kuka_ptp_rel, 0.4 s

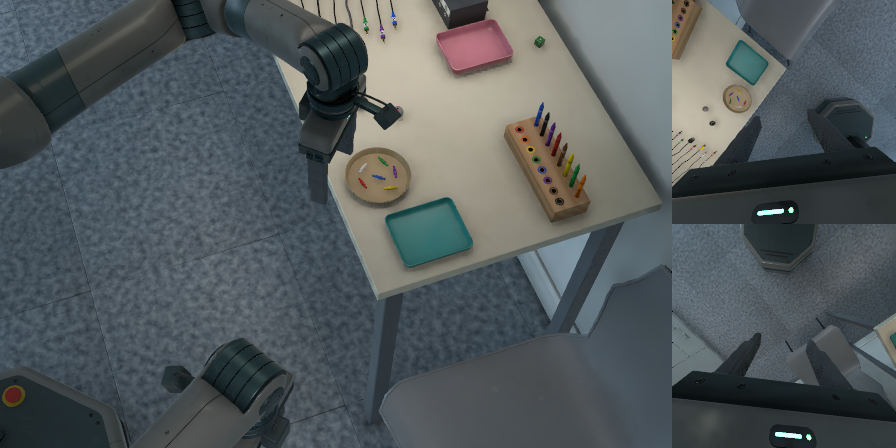R joints 108 4 -95 80 -71 89 -103, 595 89 296, -2 1 -100, 3 100 1, 84. L joints 74 75 -50 105 92 -114 31, 495 530 283, 0 1 -100, 3 -100 -1, 86. Torso joints 668. Camera 842 -243 1540, -21 47 -86, 91 42 1

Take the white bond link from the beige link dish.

R: PTP_REL {A1 -3.90, A2 -0.19, A3 1.99, A4 -1.67, A5 7.74, A6 -4.88, A7 20.41}
R: GRIP(16.1)
L: PTP_REL {A1 -4.10, A2 6.28, A3 -7.06, A4 -1.64, A5 -7.64, A6 10.12, A7 15.17}
L: GRIP(10.4)
SET_torso({t1 -2.6})
